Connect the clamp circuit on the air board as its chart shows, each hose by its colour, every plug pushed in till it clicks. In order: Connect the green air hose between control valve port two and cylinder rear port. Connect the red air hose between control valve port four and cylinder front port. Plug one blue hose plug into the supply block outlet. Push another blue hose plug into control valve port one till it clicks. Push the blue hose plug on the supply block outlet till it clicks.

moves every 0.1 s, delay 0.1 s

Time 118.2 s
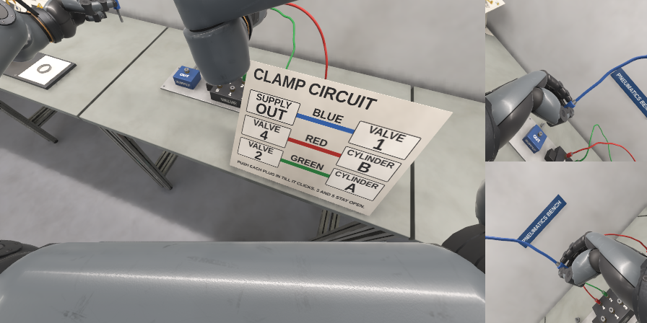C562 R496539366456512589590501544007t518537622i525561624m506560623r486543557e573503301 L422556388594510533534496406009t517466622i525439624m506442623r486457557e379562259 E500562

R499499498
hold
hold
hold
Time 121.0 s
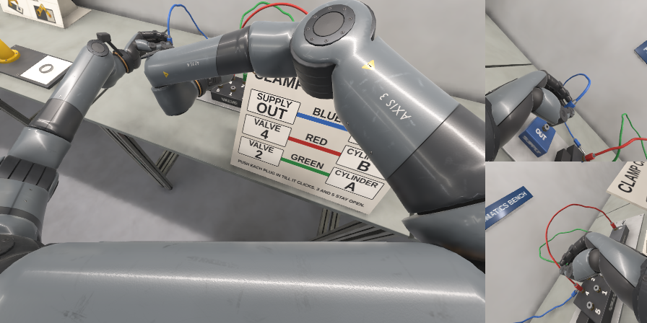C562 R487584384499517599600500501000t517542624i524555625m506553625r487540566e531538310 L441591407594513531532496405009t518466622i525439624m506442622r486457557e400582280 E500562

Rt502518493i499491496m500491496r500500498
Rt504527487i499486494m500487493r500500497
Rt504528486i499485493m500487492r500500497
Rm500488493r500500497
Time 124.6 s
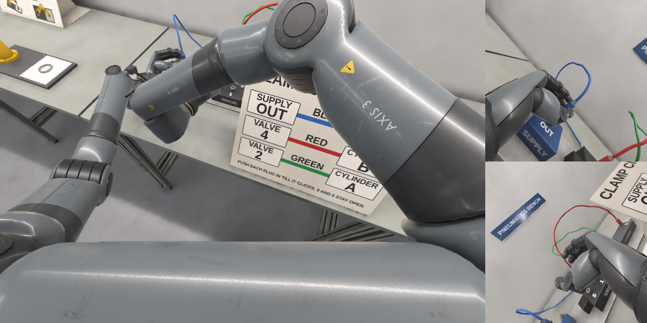C562 R476583372485504599599495515043t517517623i526576624m506576625r487540567e522532304 L447609411594501535535508407009t517466623i525440624m506442623r486457557e420592285 E500562

L500506499
L501504500
hold
L500500500t505477490
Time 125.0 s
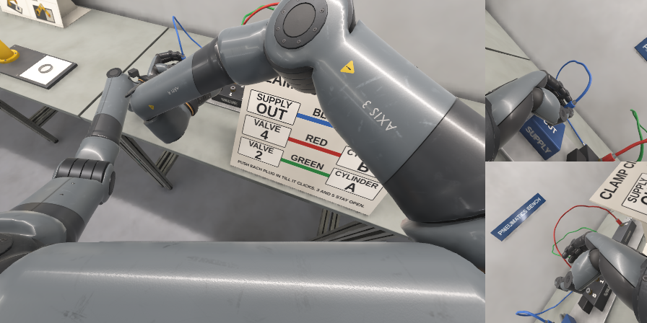C562 R476583372485504599599495515043t517517623i526576624m506576625r487540567e522532304 L447611411594501535535508407009t516466623i525440624m506441623r486457557e421592285 E500562

hold
hold
L500500500500500501500
L500503500498500505500
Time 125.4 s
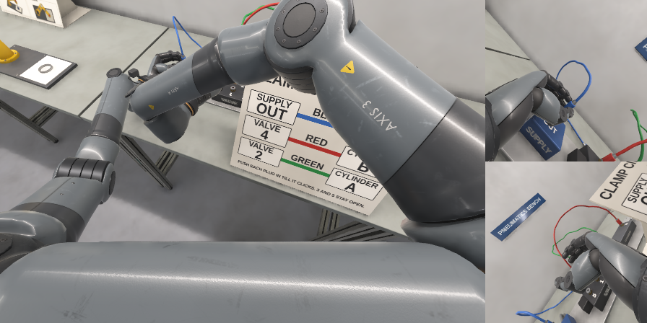C562 R476583372485504599599495515043t517517623i526576624m506576625r487540567e522532304 L447611411594502535535508407009t517466622i525440624m506441623r486457557e421592285 E500562

L500507500497500508500
L500508500497500508500
L499509500497500507500t502482494i499511496m500507496
L499504500498500505500t500494498i500504499m500502499
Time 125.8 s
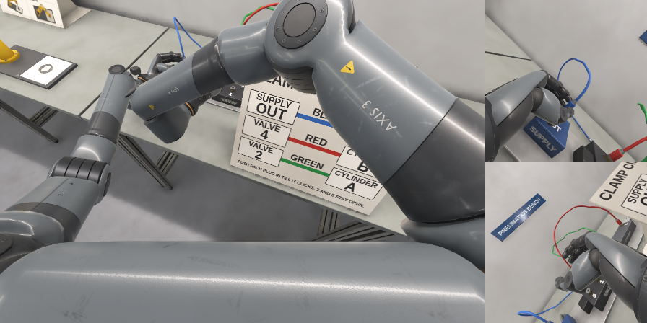C562 R476583372485504599599495515043t517517623i526576624m506576625r487540567e522532305 L447613411593512535534508406008t518466622i525440624m506442623r486457557e419592285 E500562

L499498500t499501500i500499500m500499500
L500497499t499501500m500498501
L500495499t500501500i500498500m500497501
L501492499498500504500t500502500i500498500m500497500
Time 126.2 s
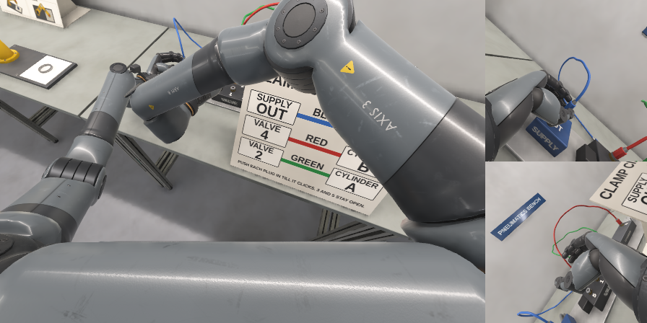C562 R476583372485504599599495515043t517517623i526576624m506576625r487540567e522532304 L447613411592516535534508406012t517468623i525438624m506441623r486457557e417591284 E500562

L502491500497500509500i500497500m500497500e480488498
L502489500496500510500t500502500i500498500m500497500r500500501
L501489500496500509500t500502500r500501505
L501494500498500506500m500498500r500501505
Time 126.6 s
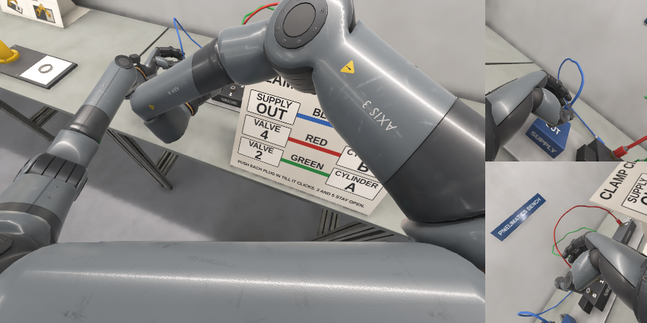C562 R476583372485504599599495515043t517517623i526576624m506576625r487540567e522532304 L448609411590529534533507406017t517470623i525435624m506437624r487458558e409587283 E500562

Lt500502501m500498501r500501505
L500500500r500501505
Lt500499501i500502501m500501501r500501505
Lt500495500i500504500m500505500
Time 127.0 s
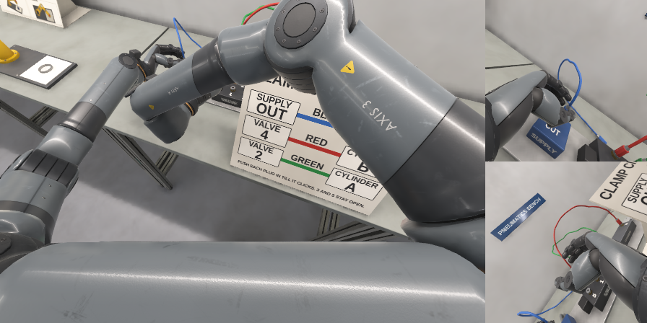C562 R476583372485504599599495515043t517517623i526576624m506576625r487540567e522532304 L448609411589532533533507406021t517472624i525435624m506435625r487459565e406584283 E500562

Lt500494500i500505500r500500501
Lt500494500i499506500m500505500
Lt500495500i500505500m500505500
Lt500495500i499506500m500501500
